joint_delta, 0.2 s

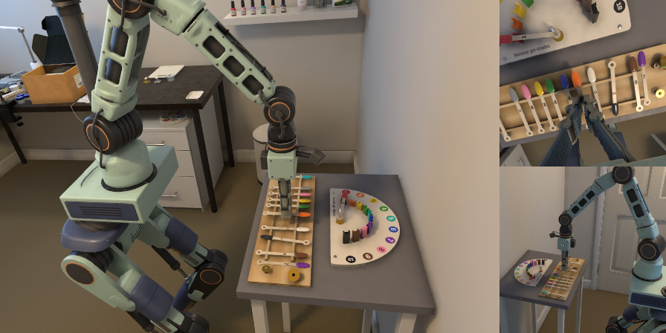R joints 18 25 15 116 -9 40 2, 459 -38 57, 0 0 -100, 1 -100 0, 7. Torso joints 293. Base. Camera 549 -745 648, -20 82 -54, 98 17 -10

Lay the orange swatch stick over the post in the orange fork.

R503504525444494556432493 B500500500
